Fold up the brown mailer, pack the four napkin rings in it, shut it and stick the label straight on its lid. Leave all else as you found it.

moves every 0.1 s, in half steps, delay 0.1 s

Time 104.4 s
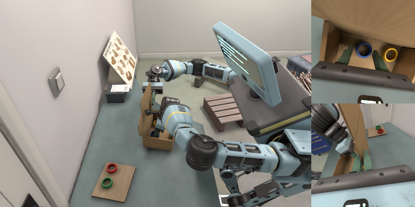C538 R491679471490531406401503511006e565673556 L495704446465593507518500598056e537649369

L519418487
L511436465
L501460438500498502500
L491482417500496504500
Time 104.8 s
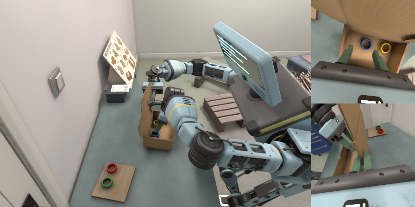C538 R491679471490531405401503511006e565673556 L498689440464593507518500598056e539640364

L487492407
L486498403500498504500
L484498400500498504500
L482500404500496502500e528500424
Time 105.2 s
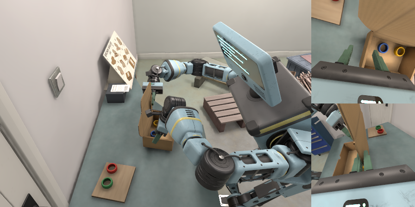C538 R491679471490531405401503511006e565673557 L495687417461592506516500599056e544641341

L475500412500496504504
L460502427500498504500
L444504443500498504500
L425506464500496504500
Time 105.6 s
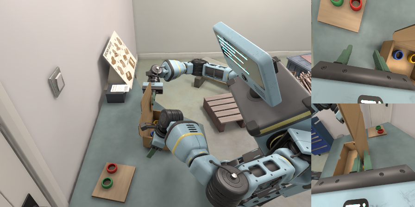C538 R491679471490531405401503511006e565673557 L488687402459591506514500599060e548641332

L411506481502496504504
L405508488502498504500
L400508490500496504500
L398508492500496504500
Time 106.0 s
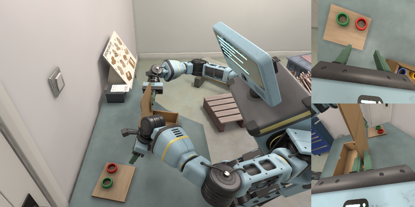C538 R491679471490531406401503511006e565673557 L466688396456590505511500599064e544646339

L400506492502498506500
L432504495
L472502498500498502503
hold
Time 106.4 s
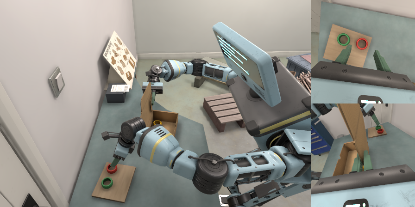C538 R491679471490531405401503511006e565673557 L452689395454589505510500600067e540648349

L500500502500500502500
hold
hold
hold
L490536501
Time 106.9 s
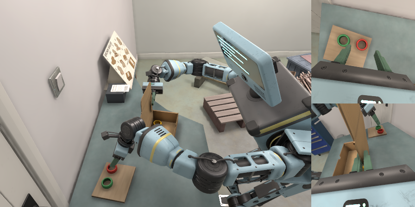C538 R491679471490531405401503511006e565673557 L451689395453588505510500600067e540648348

L480570500
L478576500
L480558500
L484546503
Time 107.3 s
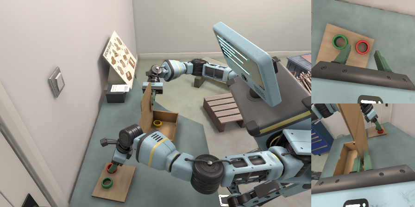C538 R491679471490531406401503511006e565673557 L447702395453588504510500600067e538656352

L486536501
L490522501
hold
hold
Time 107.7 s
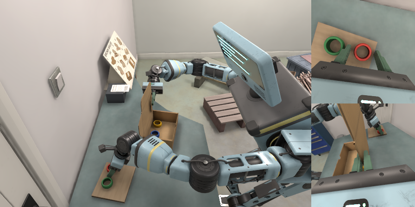C538 R491679471490531405401503511006e565673557 L445709395453588505510500600067e538659355

L500500500500500500485
hold
hold
hold
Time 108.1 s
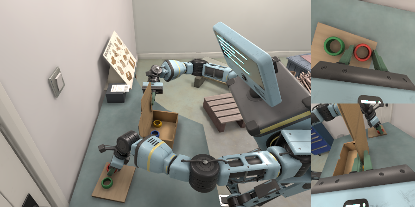C538 R491679471490531405401503511006e565673557 L445709395453588504510500600052e538659355

L500500500500500500485
hold
hold
hold
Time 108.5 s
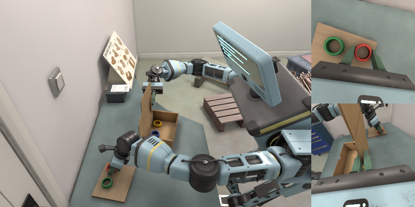C538 R491679471490531405401503511006e565673557 L445709395453588504510500600046e538659355

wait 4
L500500498
hold
L500500498
hold
hold
L504460500
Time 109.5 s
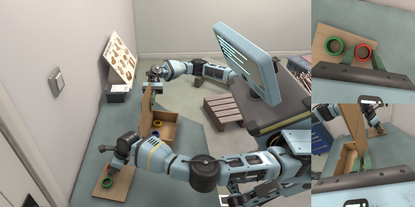C538 R491679471490531405401503511006e565673557 L445709395453588504510500600046e538659355

L512422501
L542424503
L572454506500502500500e519458435
L590470505
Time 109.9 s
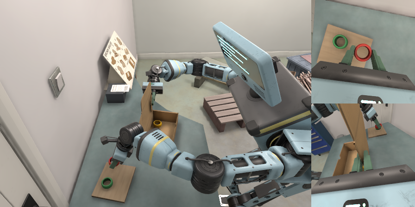C538 R491679471490531405401503511006e565673557 L451696396453588504510500600046e539652350

L600476508500504498500
L604482510
L601480512500502498500
L599482514500502498500
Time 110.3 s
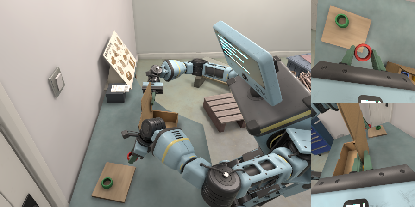C538 R491679471490531405401503511006e565672556 L475690398453588506512500599046e546645333

L595482520500504498500
L583486537
L568490556500502500500
L554496577e482480545
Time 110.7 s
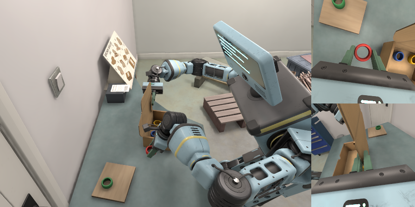C538 R491679471490531405401503511006e565672556 L494687406453588507514500599046e548642331

L543500590500502500500e475482564
L538500597e472486578
L538498599500502498500e475484582
L538500597500504498500
